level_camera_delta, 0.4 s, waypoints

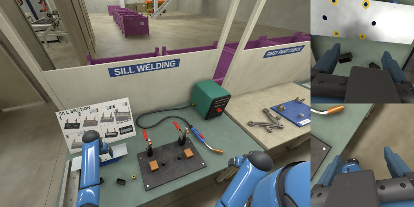R 459 688 265, 24 94 25, 90 -11 -43, 94. L -328 763 356, 0 100 1, 97 -1 25, 94. Base. Camera 887, 0 66 75, 100 0 0

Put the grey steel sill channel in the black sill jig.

R500500500 L388537416500494500500 B500500500
